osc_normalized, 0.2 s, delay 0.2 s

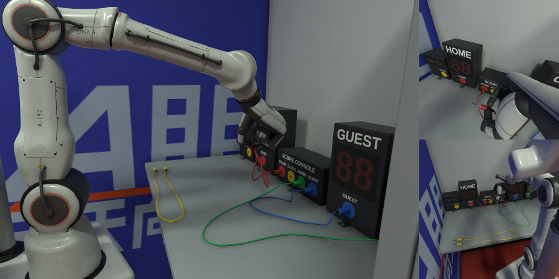R 594 -71 150, 7 42 -90, 95 -32 -7, 0, tips 25 50 155, 26 78 157, 10 64 90, -14 61 80, -31 59 72. Base. Camera -2 -652 363, 58 79 -22, 80 -59 0

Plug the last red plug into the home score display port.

[0.047, 0.096, 0.005, 0.006, 0.016, -0.168, 1.00, 0.000, 0.000, 0.000, 0.000, 0.000, 0.000, 0.000, 0.000, 0.000, 0.000, 0.000, 0.000, 0.000, 0.000, 0.000, 0.000, 0.000, 0.000]
